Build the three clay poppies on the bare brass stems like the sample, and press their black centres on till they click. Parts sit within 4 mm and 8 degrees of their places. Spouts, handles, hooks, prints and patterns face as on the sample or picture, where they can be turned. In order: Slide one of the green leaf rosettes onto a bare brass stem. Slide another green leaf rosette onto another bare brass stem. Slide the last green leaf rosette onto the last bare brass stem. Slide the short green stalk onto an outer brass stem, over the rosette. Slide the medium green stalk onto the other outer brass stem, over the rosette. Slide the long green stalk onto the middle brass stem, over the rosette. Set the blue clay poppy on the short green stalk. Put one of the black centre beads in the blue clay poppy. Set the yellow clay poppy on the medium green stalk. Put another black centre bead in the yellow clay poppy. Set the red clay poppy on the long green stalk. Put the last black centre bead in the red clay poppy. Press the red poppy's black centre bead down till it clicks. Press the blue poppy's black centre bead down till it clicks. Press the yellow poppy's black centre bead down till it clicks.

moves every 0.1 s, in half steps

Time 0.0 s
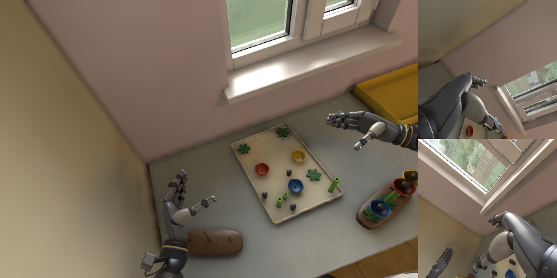C552 R574641360404498472472498596096t515488623i521606624m504606625r487607622l472604602e680616299 L470631320569487571571491430096t515512623i521394624m504394625r487393622l472396602e481650195

hold
L501498503
L504490509503500499500
L509474520509502501500e482504517
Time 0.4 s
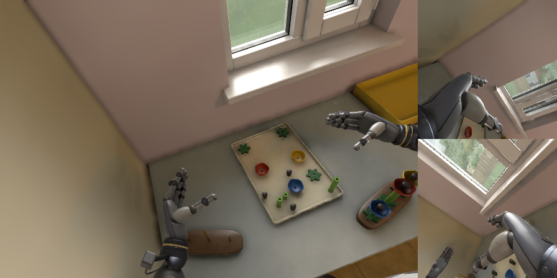C552 R575641360404498472472498596096t515488623i521606624m504606625r487607622l472604602e680616299 L470630321569487571571491430096t515512623i521394624m504394625r487393622l472396602e481650196

L515456533513502501500e467506529
L521438542518502502500e455506540
L528422546523504501500e446504551
L534408547526506500500e437498562
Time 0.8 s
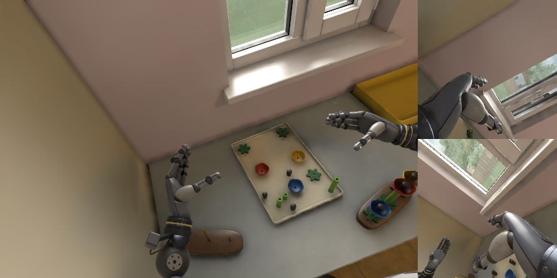C552 R574641360404498472472498596096t515488623i521606624m504606625r487607622l472604602e680616299 L476614330571476566568503427096t515512623i521394624m504394625r487393622l472396602e472651204

L540398545528506501500e430490569
L545390538531506500500e422482574
R494498498 L493502500501500498500
L496498500501500498500
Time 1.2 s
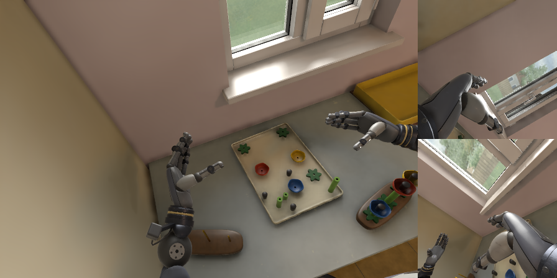C552 R574640360404498472472498596096t515488623i521606624m504606625r487607622l472604602e680616299 L477610333572473564568506427096t515512623i521394624m504394625r487393622l472396602e468651209

hold
L504500500
hold
hold
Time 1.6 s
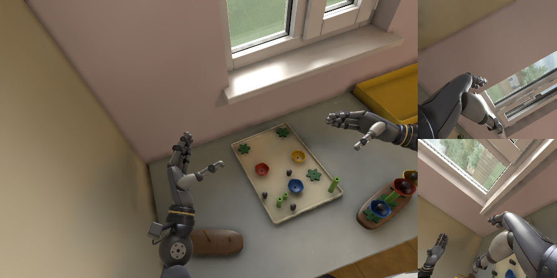C552 R575640360404498472472498596096t515488623i521606624m504606625r487607622l472604602e680616299 L478609333572473564568506427096t515512623i521394624m504394625r487393622l472396602e467651209

Le530518509
Le555532518
Le565536525
Le567534528
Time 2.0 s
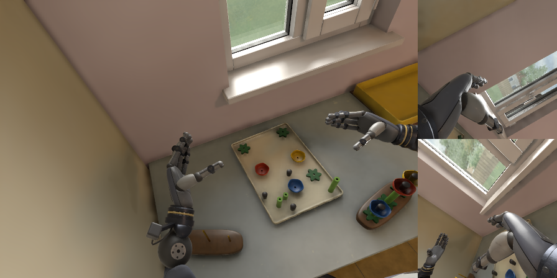C552 R574641360404498472472498596096t515488623i521606624m504606625r487607622l472604602e680616299 L477610333572473564568506427096t515512623i521394624m504394625r487393622l472396602e476656213

Le568530534
Le562524532
hold
R500500500
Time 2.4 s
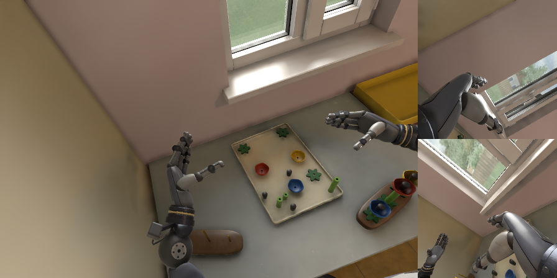C552 R574641360404498472472498596096t515488623i521606624m504606625r487607622l472604602e680616299 L477610333572473564568506427096t515512623i521394624m504394625r487393622l472396602e488661218

hold
hold
hold
L504490498504500500500
L508476495509500501500
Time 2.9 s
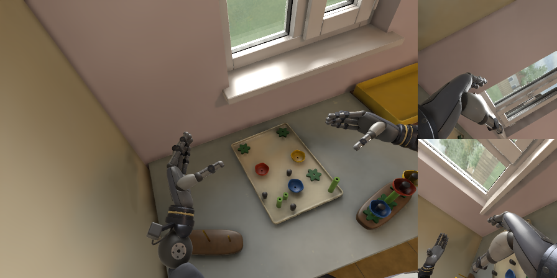C552 R574641360404498472472498596096t515488623i521606624m504606625r487607622l472604602e680616299 L478609332572473564568507427096t515512623i521394624m504394625r487393622l472396602e488661219

L513456491514502500500e486498503
L519438488522504499500e479498508
L523424486526504500500e494504525
L524418484528504501500
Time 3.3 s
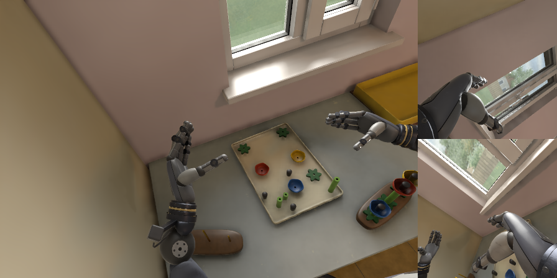C552 R574641360404498472472498596096t515488623i521606624m504606625r487607622l472604602e680616299 L481599330573465559567516427096t515512623i521394624m504394625r487393622l472396602e486661221

L523420486526504500500e500506538
L522430488524504499500e480500528
L515450491517502499500e481498519
L509468494512500500500e492500516
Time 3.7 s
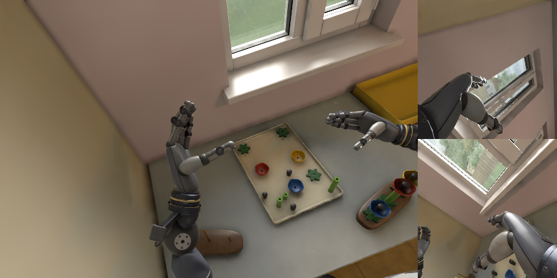C552 R575641360404498472472498596096t515488623i521606624m504606625r487607622l472604602e680616299 L486581327574455549565530430096t515512623i521394624m504394625r487393622l472396602e483662228

L505484496
L501494498
hold
hold
hold
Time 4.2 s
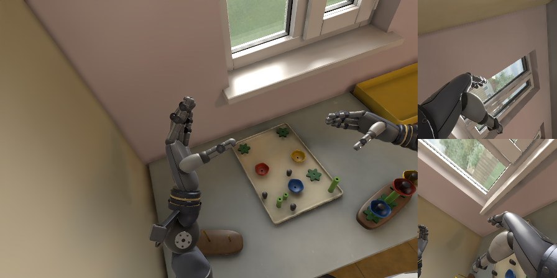C552 R575641360404498472472498596096t515488623i521606624m504606625r487607622l472604602e680616299 L486579326574454548565532431096t515512623i521394624m504394625r487393622l472396602e483662229

hold
L504490498504502500500
L508476495510502499500
L513456494514502500500
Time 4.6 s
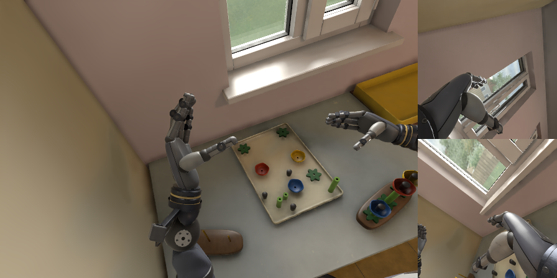C552 R574640360404498472472498596096t515488623i521606624m504606625r487607622l472604602e680616299 L487575326575451545564535432096t515512623i521394624m504394625r487393622l472396602e484662231

L518438490521502501500
L523424486526504500500
L526416486529504499500
L525420487526504500500e484490570
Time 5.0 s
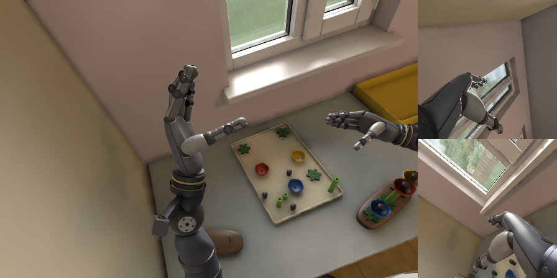C552 R574640360404498472472498596096t515488623i521606624m504606625r487607622l472604602e680616299 L492558323576444533562548438096t515512623i521394624m504394625r487393622l472396602e483662244

L521430490523504501500e478486562
L514448490517502499500e484488547
L507468493510500499500e495492530
L505484496506500499500e500496514
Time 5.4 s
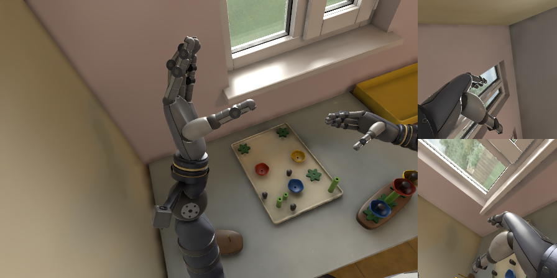C552 R574641360404498472472498596096t515488623i521606624m504606625r487607622l472604602e680616299 L495549321576441526561554442096t515512623i521394624m504394625r487393622l472396602e479659254

L501494498503500499500
hold
hold
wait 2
R500496500 L500496500e498496499
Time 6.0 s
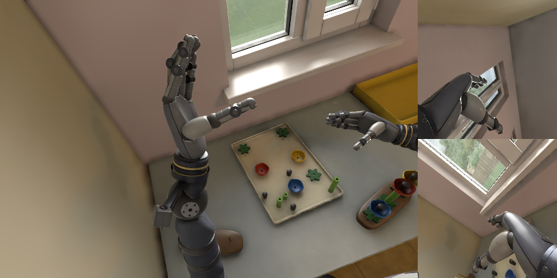C552 R574641360404498472472498596096t515488623i521606624m504606625r487607622l472604602e680616299 L495548321576440525561555443096t515512623i521394624m504394625r487393622l472396602e480659255

R500482500e500484500 L500484500e498482499
R500466500e500466500 L500466500e497466501
R501452498e502454501 L501452498e489454502
R501446498e503452499 L501446498e475448503
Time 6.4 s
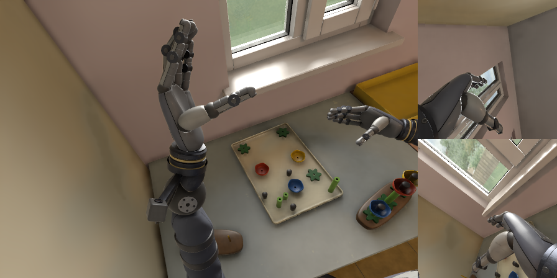C552 R575635360404498472472498596096t515488623i521606624m504606625r487607622l472604602e680609299 L495543321576440525561555443096t515512623i521394624m504394625r487393622l472396602e478653255

R500452500e502456501 L501452498e483452501
R500460500e500460500 L500458500e496458500
R500464500e497462501 L500464500e510462499
R500476500e496470500 L500474500e531472496
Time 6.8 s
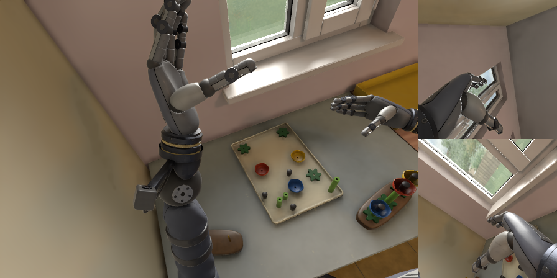C552 R575624360404498472472498596096t515488623i521606624m504606625r487607622l472604602e680600299 L495532321576441525561555443096t515512623i521394624m504394625r487393622l472396602e476643255

R500490500
hold
hold
hold
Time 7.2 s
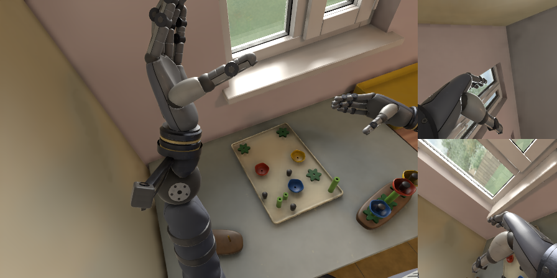C552 R575623360404498472472498596096t515488623i521606624m504606625r487607622l472604602e680599299 L495531321576441525561555443096t515512623i521394624m504394625r487393622l472396602e479642255

hold
B500500503
B500500515
L500500500 B500500533
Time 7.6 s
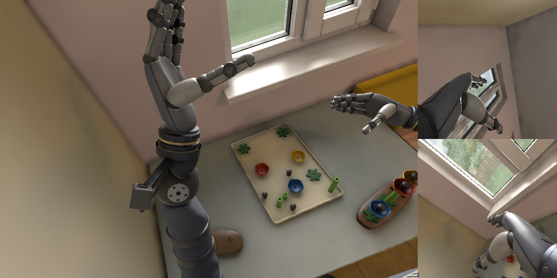C552 R573623360404498471471498596096t515488623i521606624m504606625r487607622l472604602e679598300 L494531320576441526562555444096t515512623i521394624m504394625r487393622l472396602e479642254

R496500499 L496500499 B500500549
R493500500 B500500559
B500500563
L500500497 B500500559
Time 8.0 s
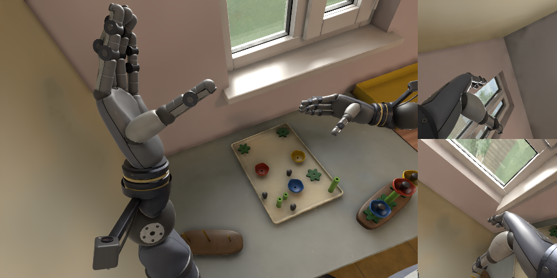C552 R551623360411498455455498589096t515488623i521606624m504606625r487607622l472604602e666599319 L480531307571440538571555455096t515512623i521394624m504394625r487393622l472396602e477642240

B500500548
B500500531
B500500513
R504500502 L503500503
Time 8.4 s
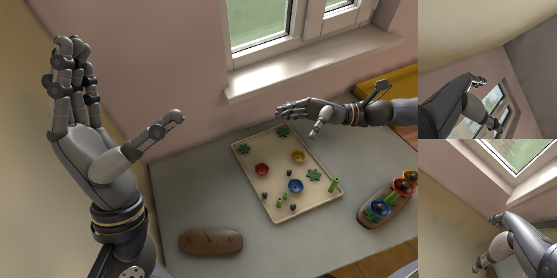C552 R538623358416498446446498584096t515488623i521606624m504606625r487607622l472604602e657599329 L474531298566440545575555463096t515512623i521394624m504394625r487393622l472396602e477642230

hold
hold
hold
hold
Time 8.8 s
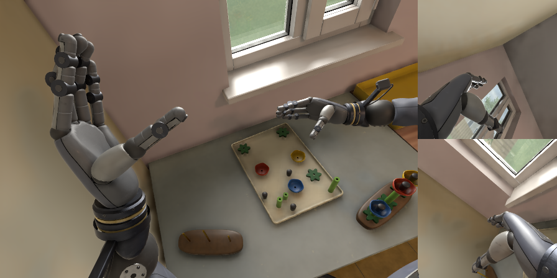C552 R539623359416498446446498584096t515488623i521606624m504606625r487607622l472604602e657599329 L474531299566441545575555462096t515512623i521394624m504394625r487393622l472396602e477642231

hold
Ri499500500m500493500r500499500
Ri497500500m500467494r500480501l501492504
Ri495500500m501445473r501448487l503463506
